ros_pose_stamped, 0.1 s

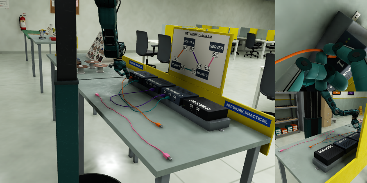R 330 429 925, 57 11 -82, 80 15 58, 15, tips 0 29 105, 12 7 153, -4 3 150. Base. Camera -153 -1222 1369, 31 90 -30, 95 -31 7
pose: {position: {x: 0.3299, y: 0.4288, z: 0.9246}, orientation: {x: 0.607, y: 0.735, z: 0.232, w: 0.193}}
gripper: {position: 0.0154}
thumb: {thumb_x: 0.0000, thumb_y: 0.0294, thumb_z: 0.1051}
index: {index_x: 0.0116, index_y: 0.0067, index_z: 0.1526}
middle: {middle_x: -0.0044, middle_y: 0.0026, middle_z: 0.1504}
base: {forward: 0.0000, left: 0.0000, turn_left: 0.000}

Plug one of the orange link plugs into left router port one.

pose: {position: {x: 0.3382, y: 0.4329, z: 0.9243}, orientation: {x: 0.608, y: 0.733, z: 0.236, w: 0.194}}
gripper: {position: 0.0168}
thumb: {thumb_x: 0.0000, thumb_y: 0.0288, thumb_z: 0.1034}
index: {index_x: 0.0066, index_y: 0.0037, index_z: 0.1506}
middle: {middle_x: -0.0125, middle_y: 0.0076, middle_z: 0.1554}
base: {forward: 0.0001, left: 0.0000, turn_left: 0.000}
